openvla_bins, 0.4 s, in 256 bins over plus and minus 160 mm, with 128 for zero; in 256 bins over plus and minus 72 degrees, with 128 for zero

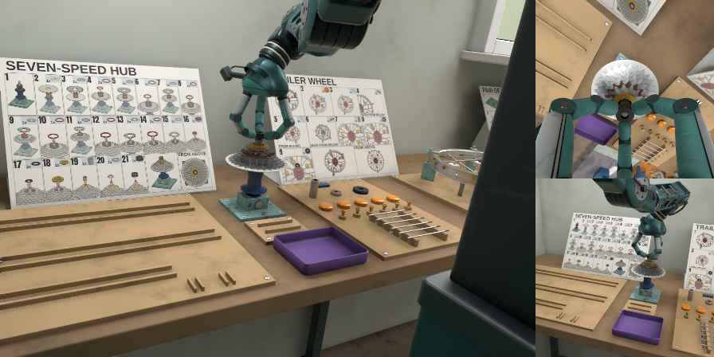R -18 -83 922, -11 94 32, 82 -9 57, 22, tips 0 -19 136, 17 10 136, -16 9 135. Base. Camera 367, 11 -94 -32

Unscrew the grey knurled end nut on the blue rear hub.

128 127 128 122 180 145 49 128 126 128 130 130 128 127 129 128 128 128 128
